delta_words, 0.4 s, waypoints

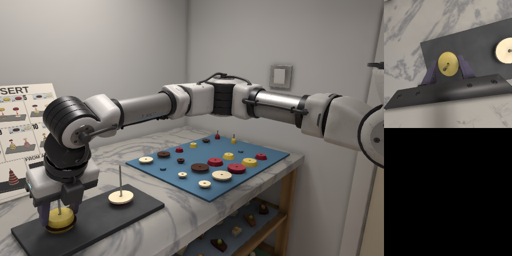R -257 304 480, -32 90 30, 68 0 73, 46. Base. Camera 352, 0 25 97, 100 -2 0

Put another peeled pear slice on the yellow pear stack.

R down 1 open 20
